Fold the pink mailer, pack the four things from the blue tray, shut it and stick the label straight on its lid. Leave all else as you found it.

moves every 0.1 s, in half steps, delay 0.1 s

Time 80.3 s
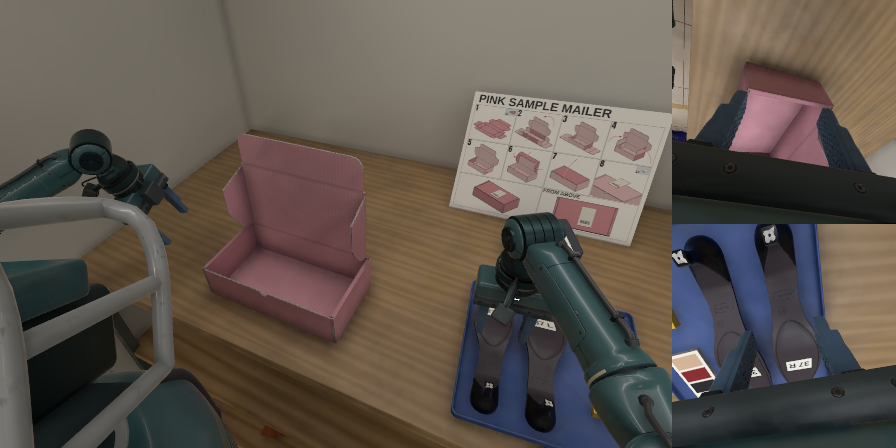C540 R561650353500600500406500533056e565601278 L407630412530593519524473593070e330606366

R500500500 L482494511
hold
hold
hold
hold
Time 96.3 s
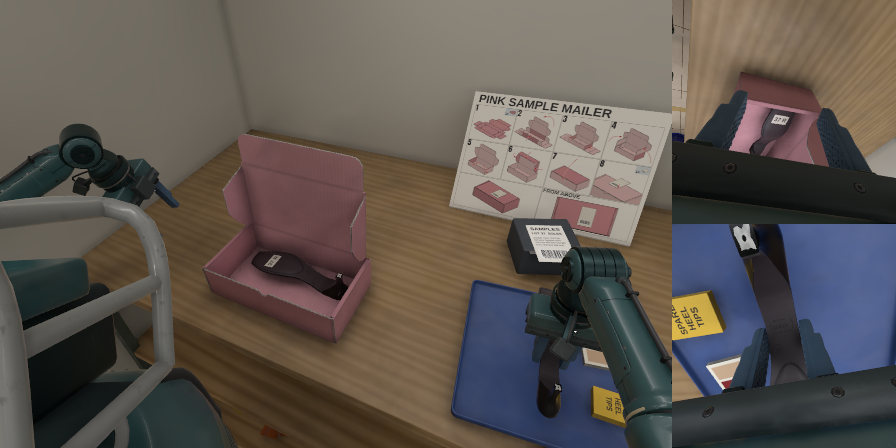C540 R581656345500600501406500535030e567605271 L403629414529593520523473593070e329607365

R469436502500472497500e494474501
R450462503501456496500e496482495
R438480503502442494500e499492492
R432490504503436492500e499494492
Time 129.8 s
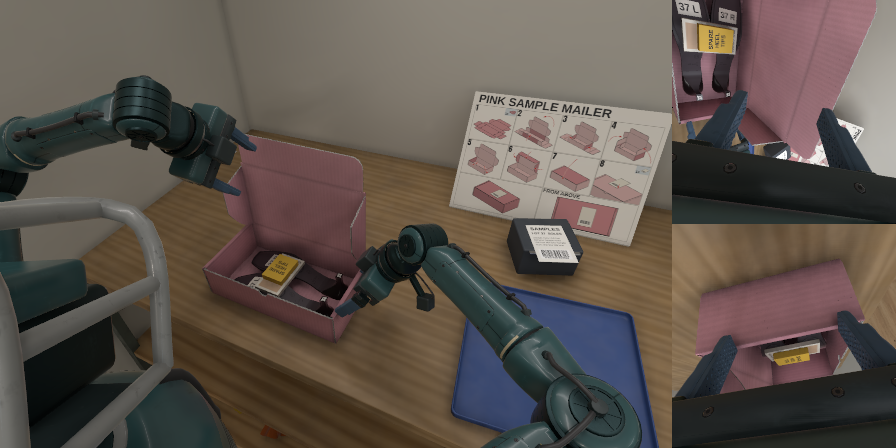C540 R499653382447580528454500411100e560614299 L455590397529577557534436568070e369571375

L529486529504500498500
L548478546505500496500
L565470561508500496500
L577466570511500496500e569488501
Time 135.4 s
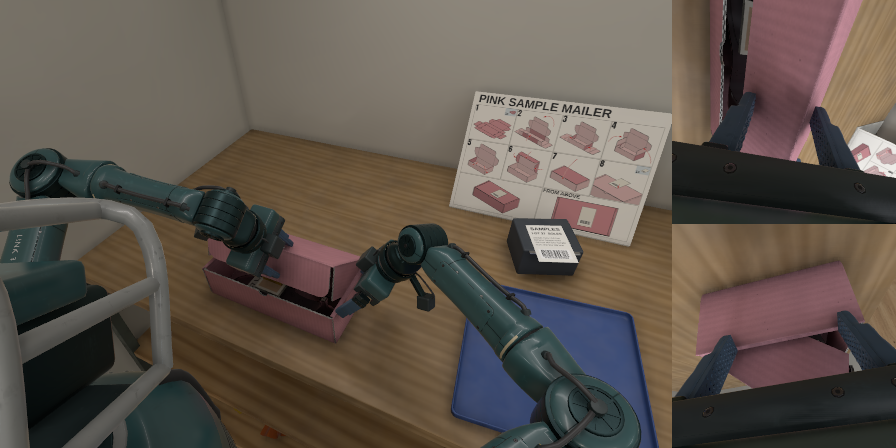C540 R499654382448581527454500411100e560614299 L466636390523586545539449577055e381585386

L497538498495500504500
L498530499
L502522501496500502500
L502516504
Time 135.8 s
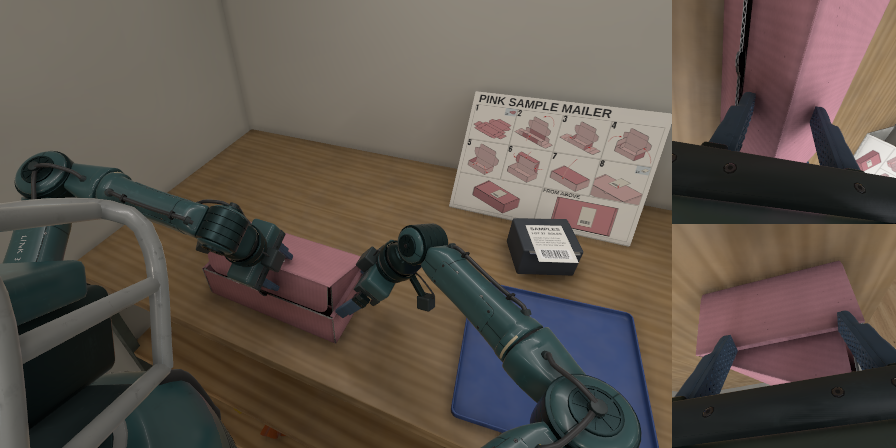C540 R499654382448581527454500411100e560614299 L465643389522587544539451578056e382586386

hold
hold
hold
L499512502486500509500
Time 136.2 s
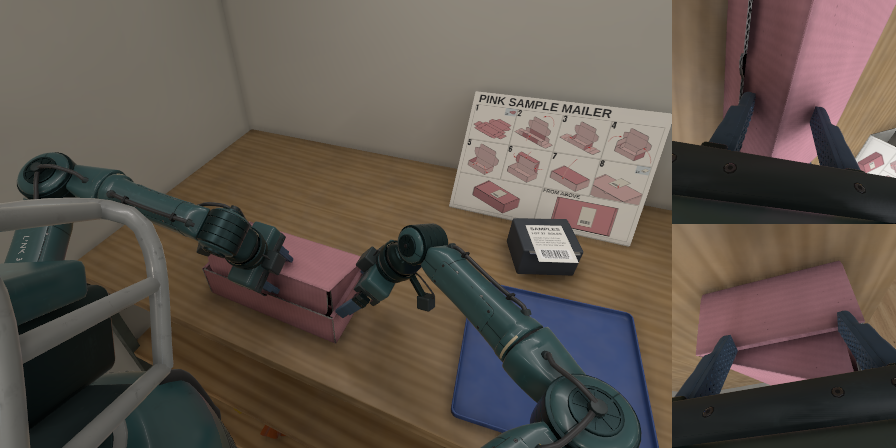C540 R499654382448581527454500411100e560614299 L465645388522588543539452578056e382587387

L498518496471500516508
L496524492456500522500
L494528488448500526500
L494528491455500524500
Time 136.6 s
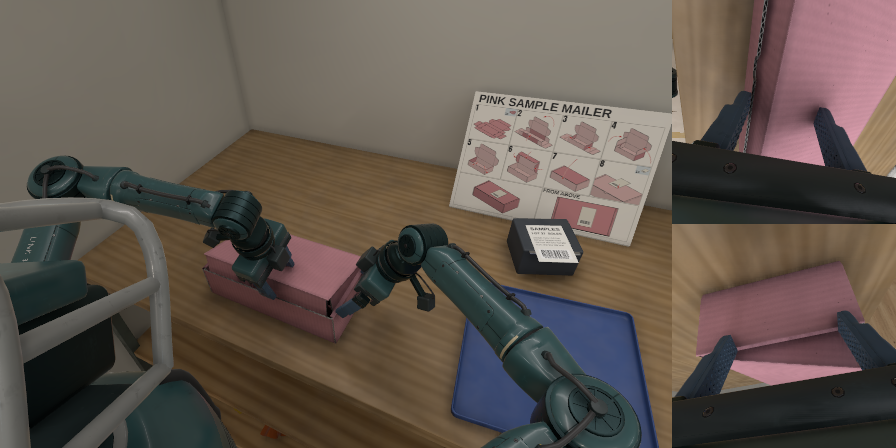C540 R499654382448581527454500411100e560614299 L464648386511597521544476587064e384589388

L496526495468500516500
L498522496481500508500
L498516499489500504500
L500510500496500502500
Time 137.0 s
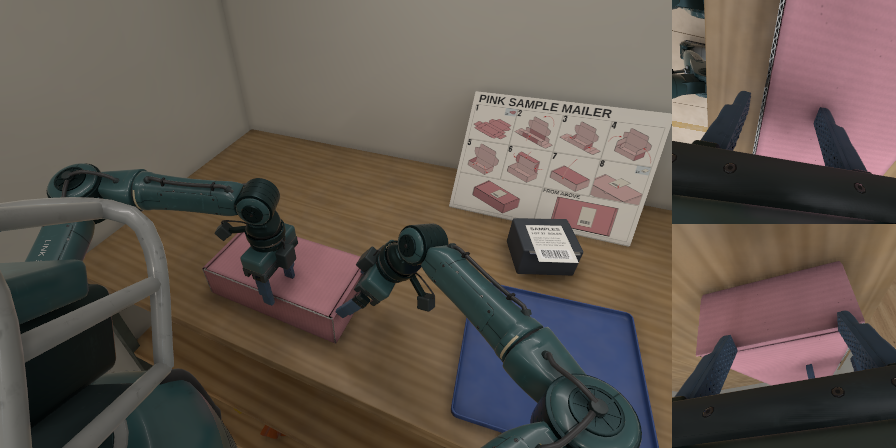C540 R499654382448581527454500411100e560614299 L463653385501600501545499589064e388595390

hold
hold
R500512500 L500488503e501486496
R500500500 L498468506500500500494
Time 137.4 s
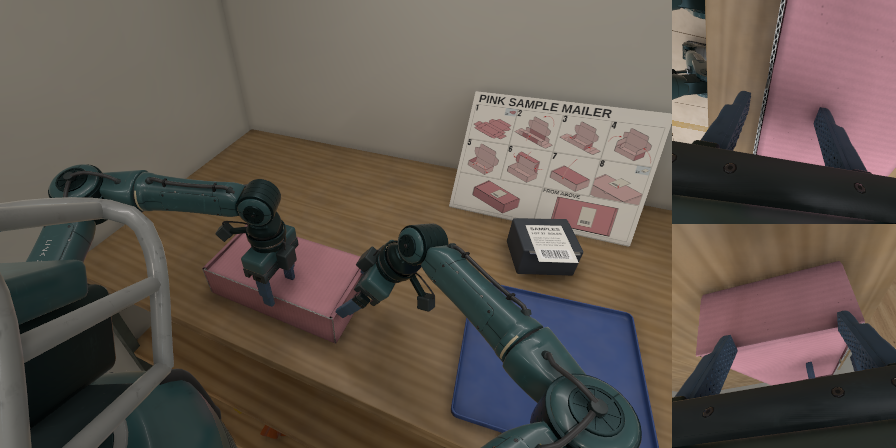C540 R499654382448581527454500411100e560614299 L463653385500600501545499589064e388595390

R503478500500500497500 L491448516500500497500
R509456502501500496491e498472499 L479440529499500494485
R529454501507500490500e503470490 L461444549501500488500
R552464501514500485480e511478471 L449456565502498484482
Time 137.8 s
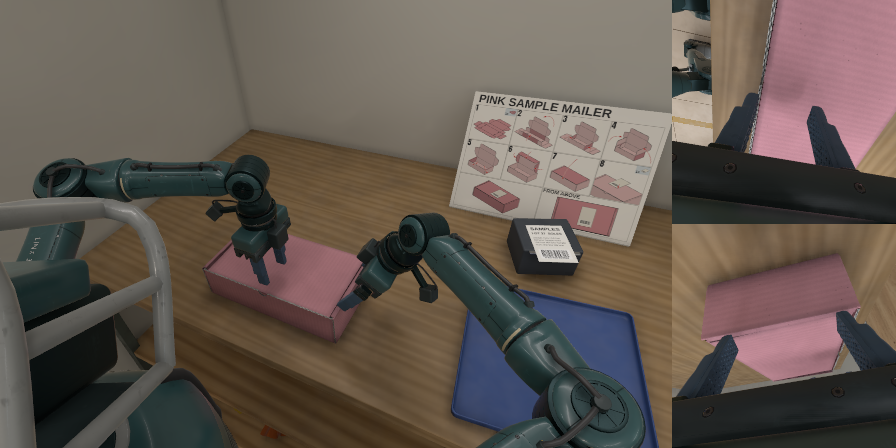C540 R500649382449582527454501411098e559611299 L461643388502600500545499589049e384591388

R577478500520500480500e518486456 L442464574502498484500
R594488500525498473482 L440468577502498484480
R603492502526498472500 L440470577503498482500
R605490503527500470481 L440470577503498482485
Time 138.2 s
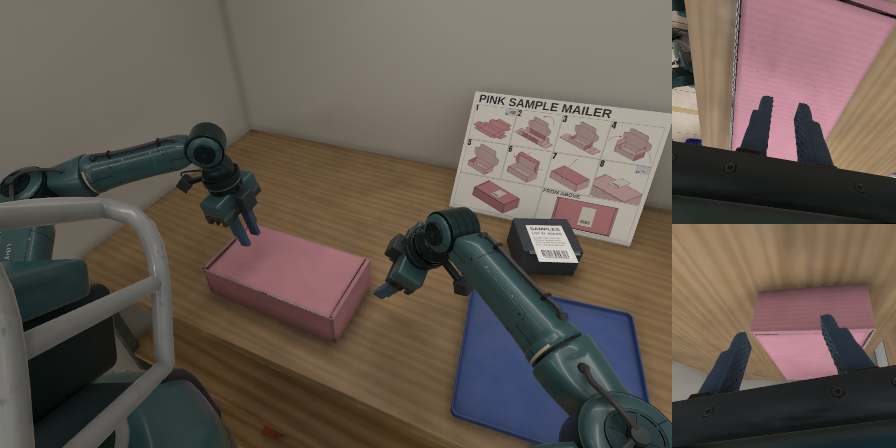C540 R515643382462584539457520412070e563608291 L449635403514599502544492590023e368593387

R603490502527500470500 L442470574503498482500e449510485
R603490502527498470482 L447472568502500484491
R604490500527498473500 L459480552503500490500
R606492502527500473488 L472488534502498494500
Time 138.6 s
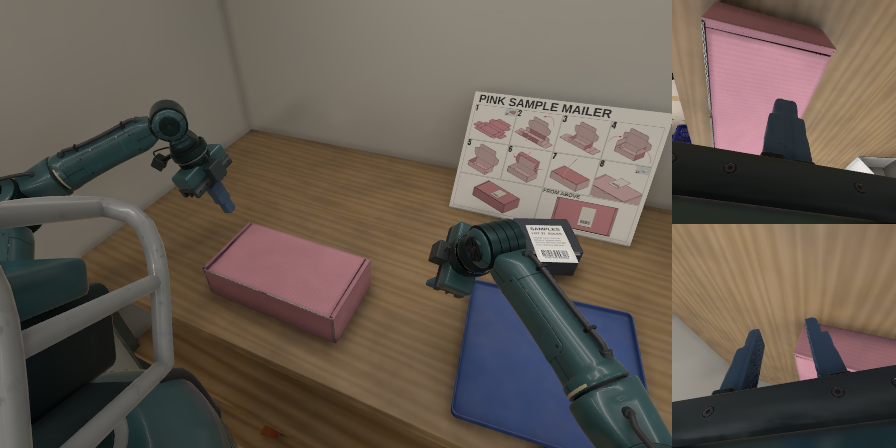C540 R541641382482580557466550420038e566609279 L435627421528596503541485590000e357596384

R606492502525500473500e506506455 L488494516
R607492500523500475500 L496498505501500498500
R610494500521500478500
R611498498516500482500 L500500500500500500500
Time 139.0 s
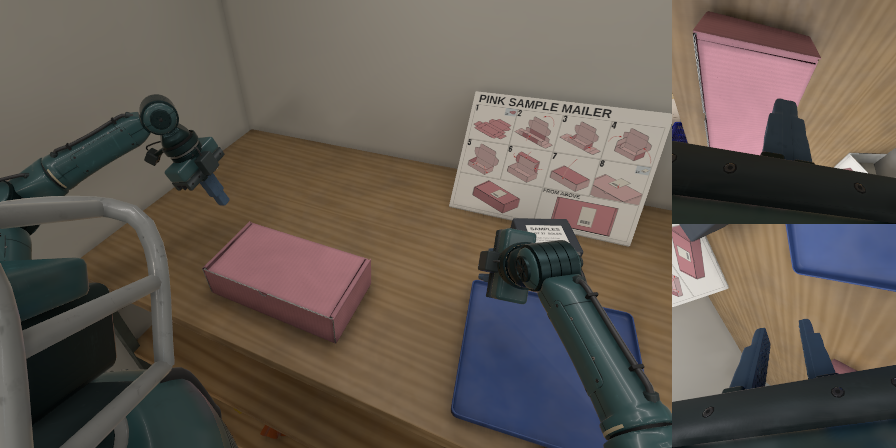C540 R561639382494571570476567430030e567611269 L432626424530595504541483590000e355597383

R613496499516500482500
R613496499518500483500
R608498498516500485500
R600498497514500485500e499508504
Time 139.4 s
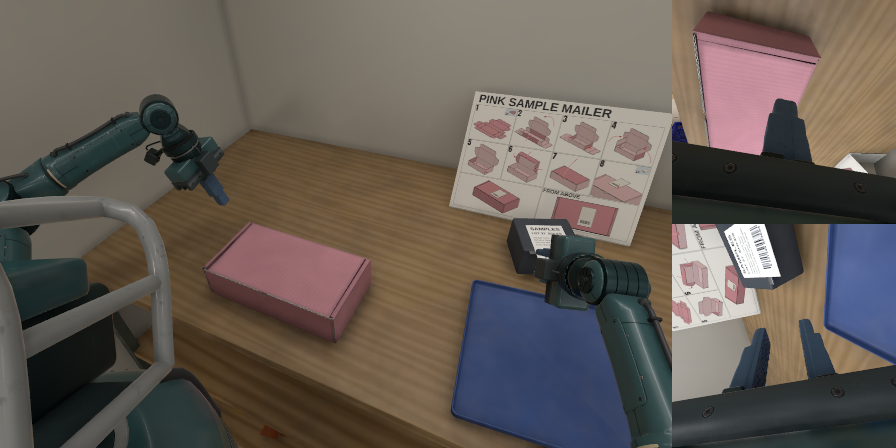C540 R589638382504561579487579440030e568615266 L432626424530595504540483590000e355597383

R576498499511500488500e500504507
R550498500509500492500
R523500500
R507500500
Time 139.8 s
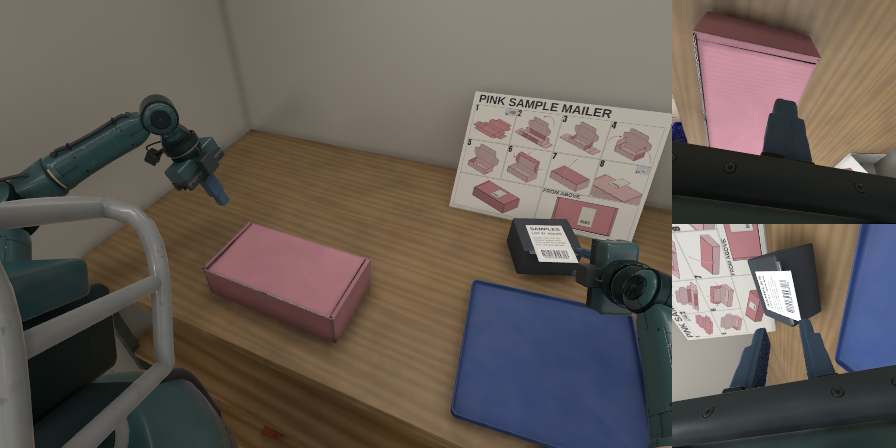C540 R604638381508554584494584446030e568616267 L432626424530595504541483590000e355597383

hold
hold
R500510510
R502522524
R505538541 L500502500
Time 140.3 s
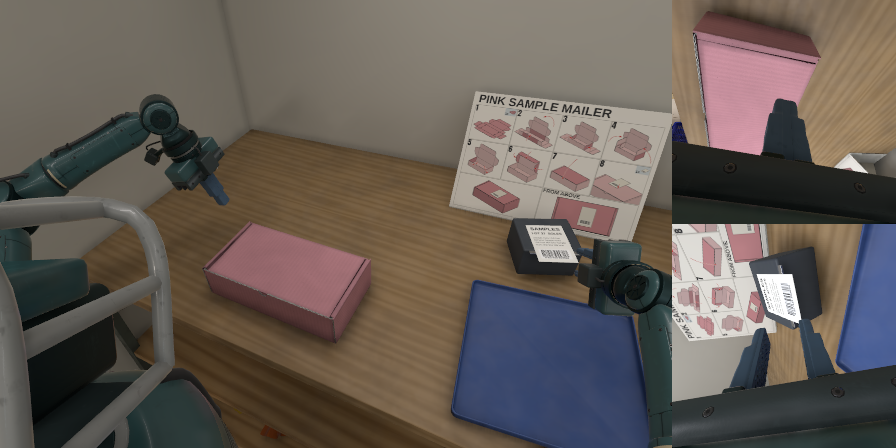C540 R604638382508554584494584446030e568617268 L432626424530595504541483590000e355597383

R506546552
R506544552
R505536544
R503526532
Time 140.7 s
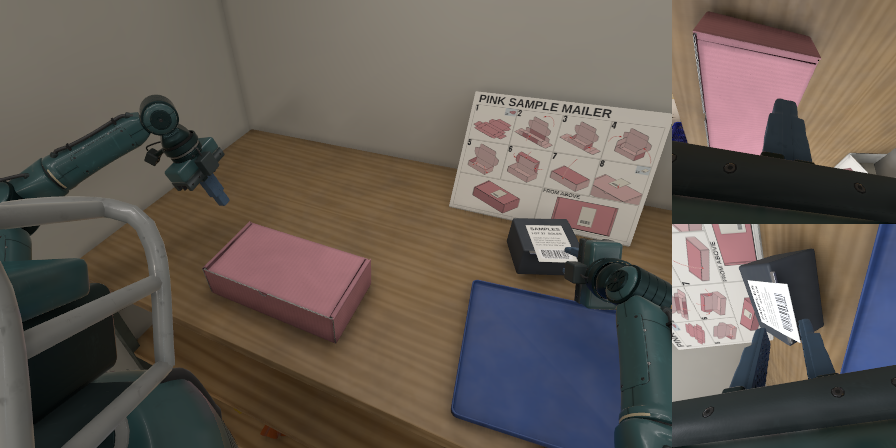C540 R605647392508555583494584446030e566620279 L432626424530595504541483590000e355597383

R504518525
R503514522
R501514518
R501510516
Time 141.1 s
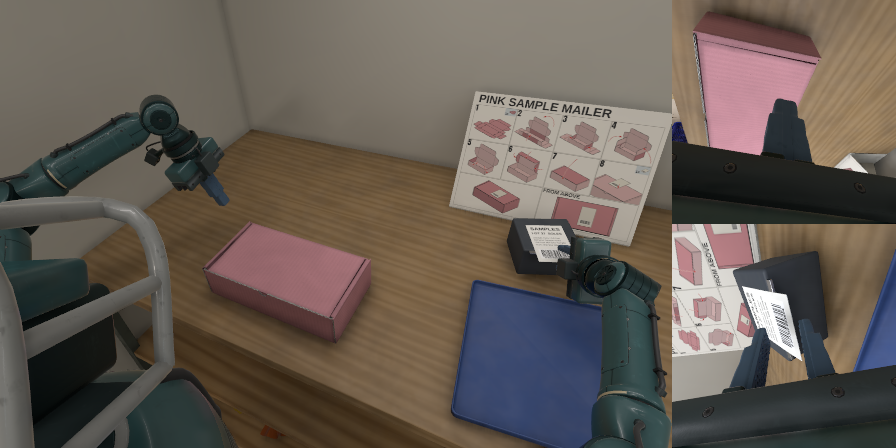C540 R606652398508554583494584446030e564623287 L432626424530595504541483590000e355597383

R503506510
hold
hold
R500500500501500498470
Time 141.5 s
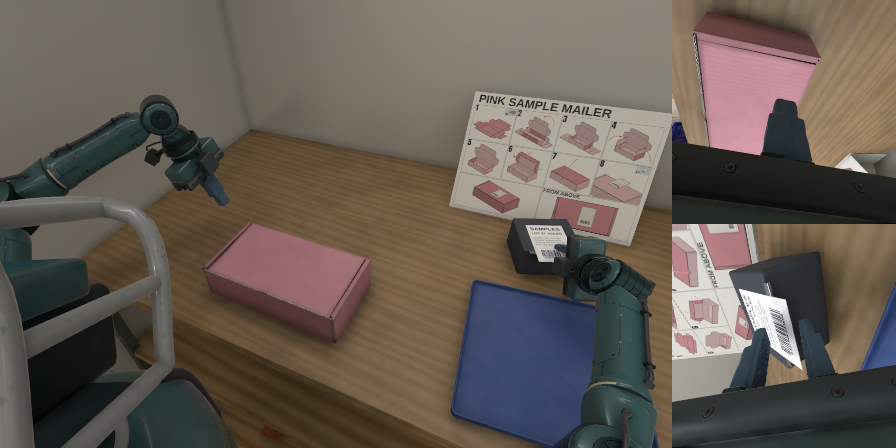C540 R606653401508555583494584446030e563624290 L432626424530595504540483590000e355597383

R500500500
hold
hold
R500498503500500500500
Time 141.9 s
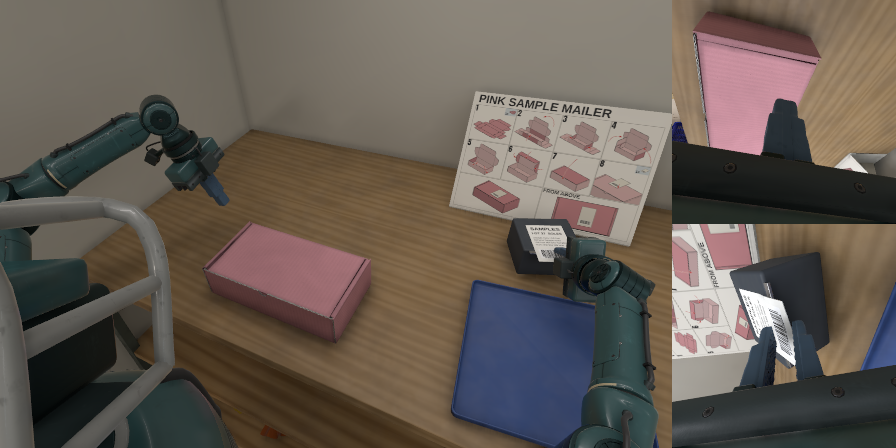C540 R606653401509554584494584446018e563624289 L432626424530595504541483590000e355597383

hold
hold
hold
R500516500
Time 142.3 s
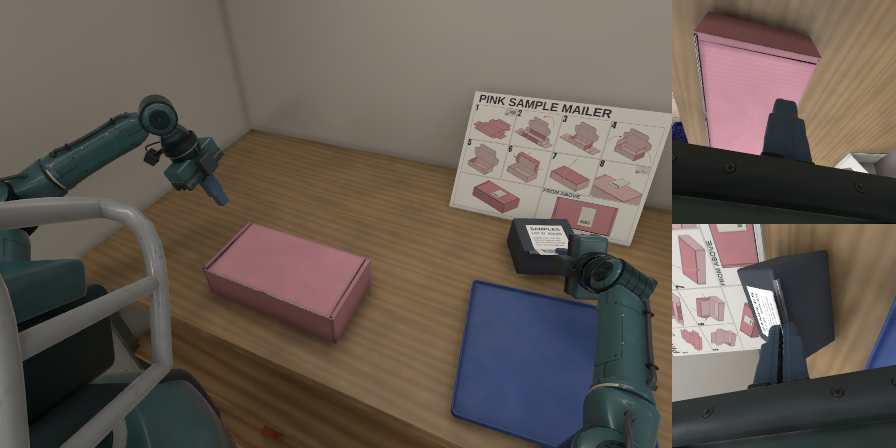C540 R606651401509553585495585448001e563623289 L432626423531595504540483590000e355597383

R500514500
R500512500
R500512500
R500512500
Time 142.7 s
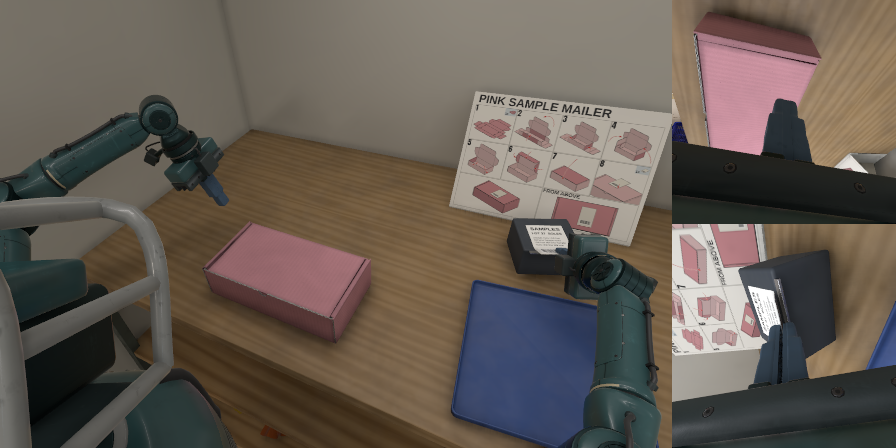C540 R606651401509552585495585448001e563623289 L432626424531595504540483590000e355597383

R500514500
hold
hold
R500512500
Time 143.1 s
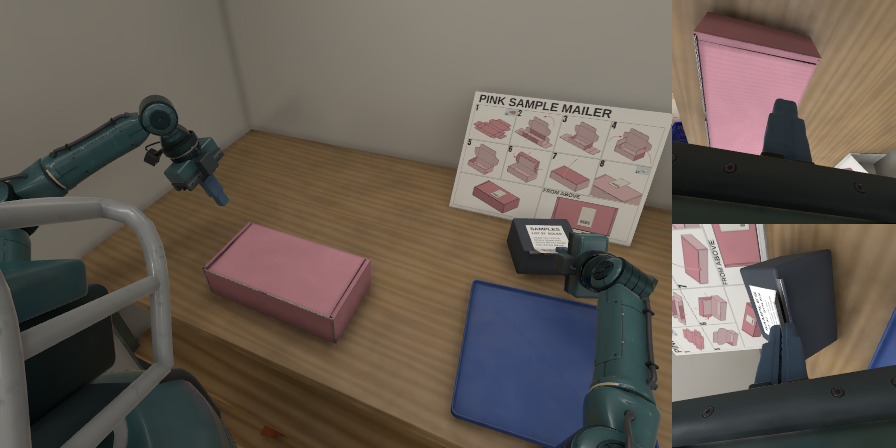C540 R606650401509552585495585448000e563623289 L432626424531595504540483590000e355597383

R500508500
R500500500
R500490503
R501476506e497482510
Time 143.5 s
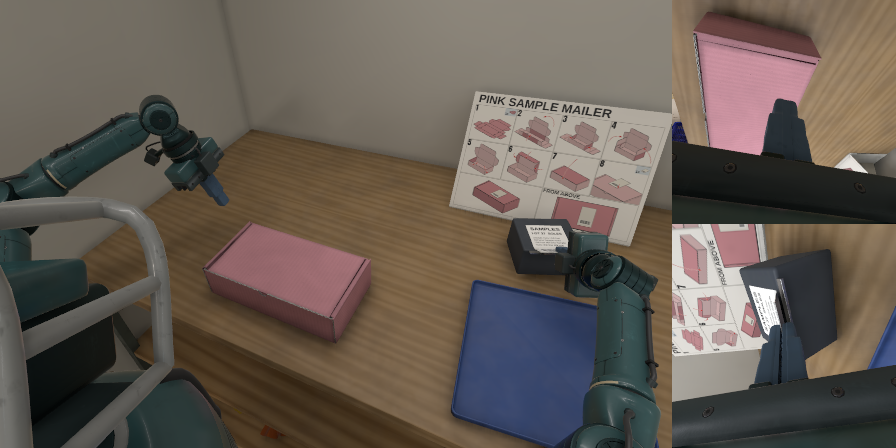C540 R606650401509553584495585447000e563623290 L432626424530595504540483590000e355597383

R501466506e498476509
R500462503
R499454494
R497446478
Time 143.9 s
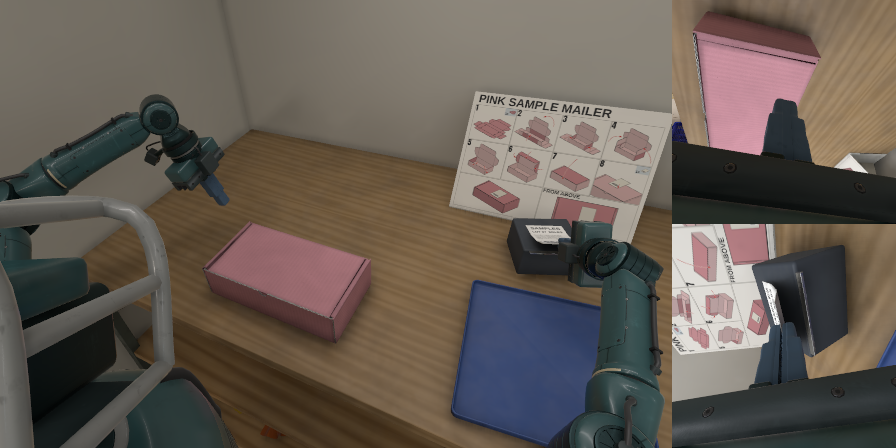C540 R606644402509554584494584446000e563619291 L432626424530595504541483590000e355597383

R497440460
R495438439
R493440422
R490448413e514480411
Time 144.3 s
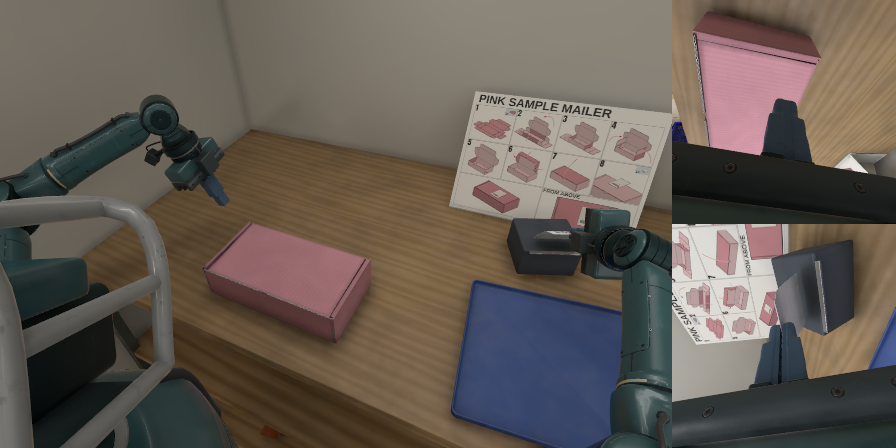C540 R605631394509554584494584446000e566614282 L432626424530595504541483590000e355597383

R490458413
R491472431
R496482455
R498492479
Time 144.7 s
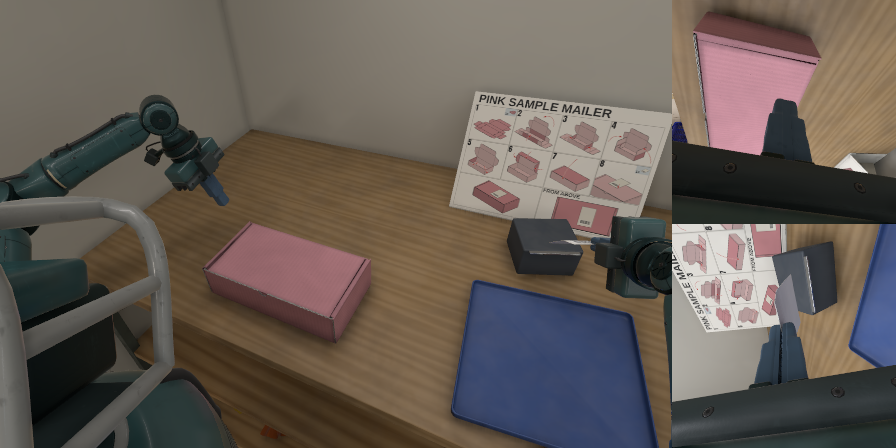C540 R603622376509554584494584446000e568612264 L432626424530595504541483590000e355597383

hold
hold
R499500502
R497500500
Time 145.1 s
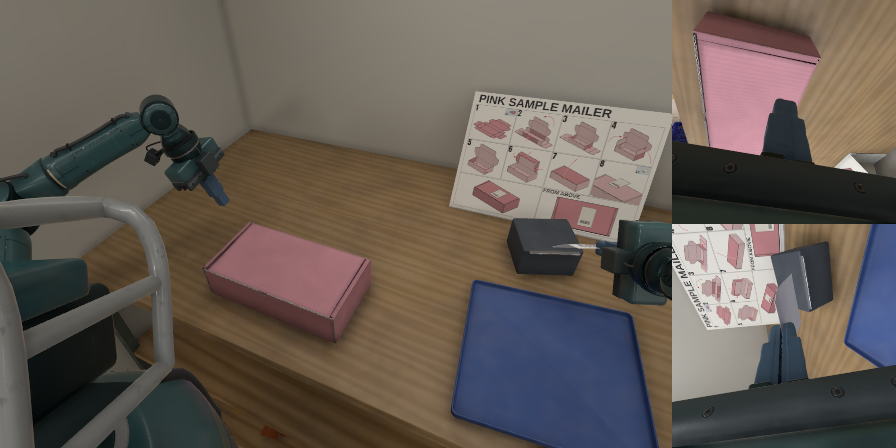C540 R603621373509554584494584446000e568612262 L432626424530595504540483590000e355597383

R483500502500502500500
R466502505
R440504507500504500500
R416506510500506500500
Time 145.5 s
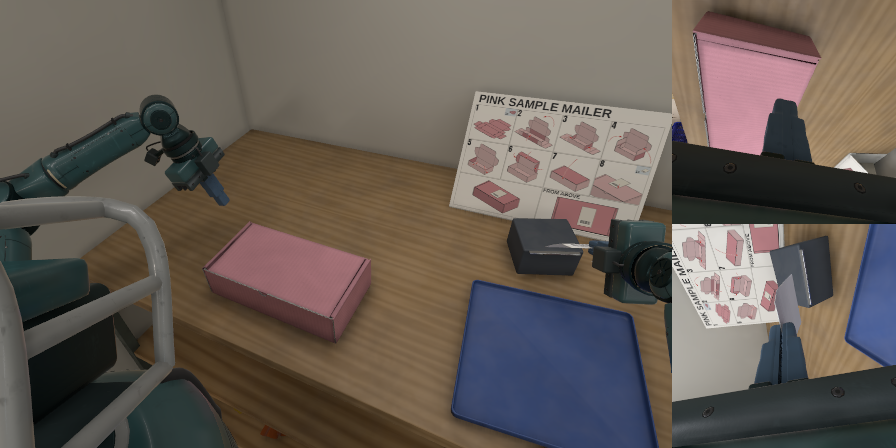C540 R599621374509554584494584446000e568612261 L432626424530595504541483590000e355597383

R400506513503508500500
R396506512503508500500
R395506514503508500500e499490504
R395506514502508501500
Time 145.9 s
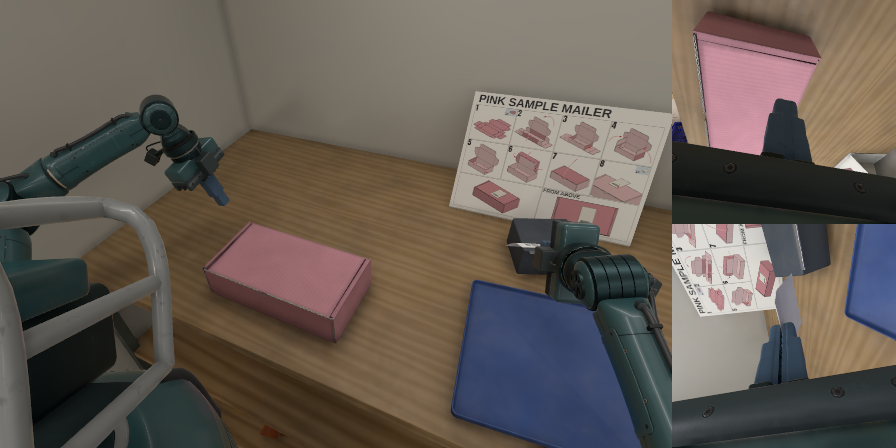C540 R579622376514553584491585448000e567612257 L432626424530595504541483590000e355597383

R394504516502508501500
R395506514500508500500
R395506514501508498500
R395506514503508500500
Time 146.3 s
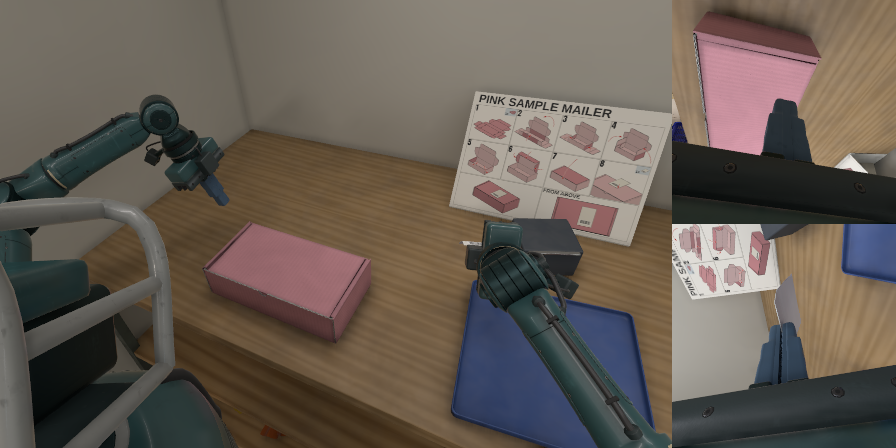C540 R559623379518552583489585449000e567610263 L432626424530595504541483590000e355597383

R393506513502506501500e493482567
R393506513502506501500e485480581
R395504514503508500500e478478590
R395508514503508500500
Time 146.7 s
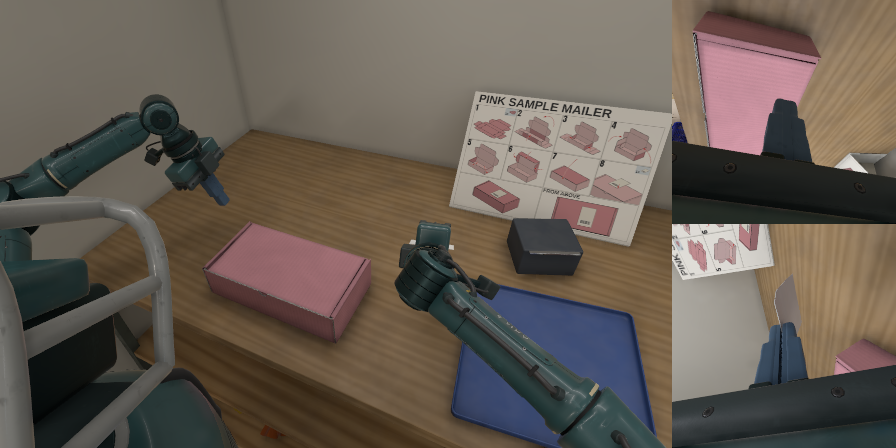C540 R533625382524551583486586451000e566606278 L432626424530595504541483590000e355597383

R395506514501508498500
R395506514500508500500
R393506513502508501500
R393506513503508500500e428480601
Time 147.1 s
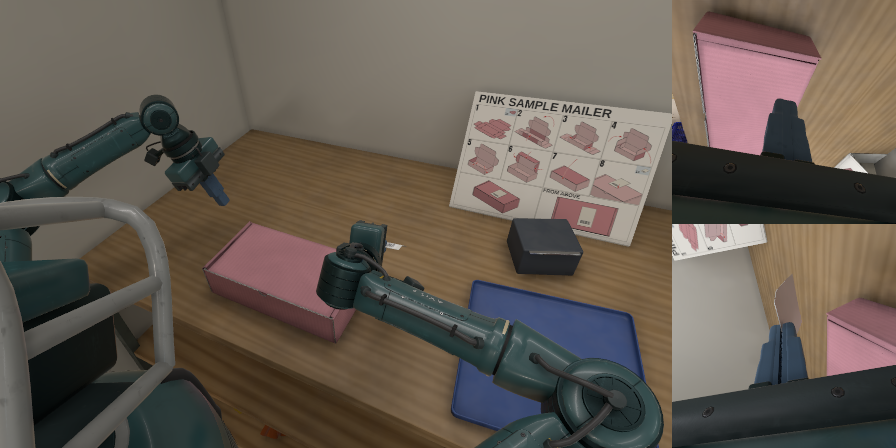C540 R510626386529550582484587453000e557602300 L432626424530595504541483590000e355597383

R395506514501508498500e417480595
R395506514501506498500e410488588
R395504514503506500500e402490579
R395504514503508500500
